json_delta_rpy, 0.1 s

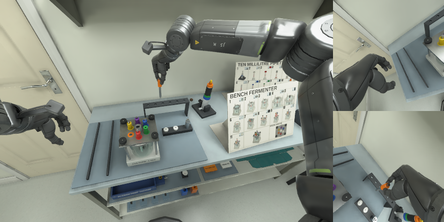R 585 -102 1116, 1 0 -100, 94 34 1, 5, tips 15 32 124, 16 59 126, 7 45 63, -10 42 56, -22 42 51. L 415 253 1056, 0 0 -100, -100 -8 0, 40, tips 15 -19 124, 24 -74 126, 6 -74 125, -10 -40 66, -21 -39 59. Base. Head -13 41. Camera 89 -17 1405, 71 -16 -68, -22 -98 1

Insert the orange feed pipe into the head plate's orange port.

{"right": {"position": {"x": -15.9, "y": 15.8, "z": 1.1}, "rotation": {"roll": 0.0, "pitch": -0.1, "yaw": 1.0}, "grip": 0.00}, "left": {"position": {"x": 0.1, "y": 0.4, "z": -0.1}}}
